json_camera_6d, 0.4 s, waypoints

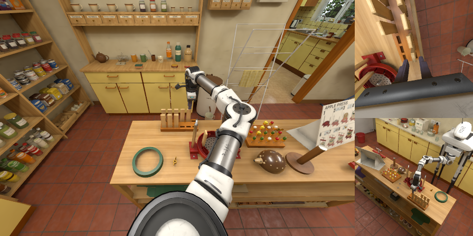R 82 -81 791, -1 72 69, -2 -69 72, 27. Base. Head 0 44. Camera 666, 0 -72 -69
{"arm": {"position": [0.082, -0.081, 0.791], "rotation": [-1.000, 0.009, -0.016, -0.018, -0.693, 0.721], "gripper": 0.027}, "base": [0.000, 0.000, 0.000], "head": [0.000, 0.768]}

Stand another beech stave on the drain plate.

{"arm": {"position": [0.081, -0.052, 0.818], "rotation": [-1.000, 0.009, -0.017, -0.018, -0.693, 0.720], "gripper": 0.027}, "base": [0.000, 0.000, 0.000], "head": [0.000, 0.768]}
